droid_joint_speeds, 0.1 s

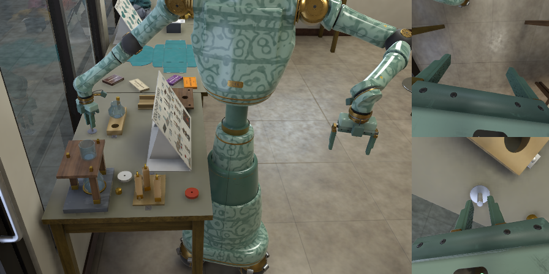R joints -16 43 23 35 80 -64 -16, 68 -676 48, 0 1 -100, 50 87 1, 28. L joints 25 77 -46 112 98 -90 58, 331 420 292, 0 0 -100, 0 100 0, 110. Torso joints 570. Base. Camera 1439 136 1051, -80 -15 -58, -20 98 3

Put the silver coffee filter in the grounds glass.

[0.04, 0.01, -0.01, -0.05, -0.01, 0.00, -0.02, 0.74, 0.01, -0.02, 0.00, -0.01, 0.00, -0.03, 0.01, 0.00, 0.000, 0.000, 0.000, 0.00]
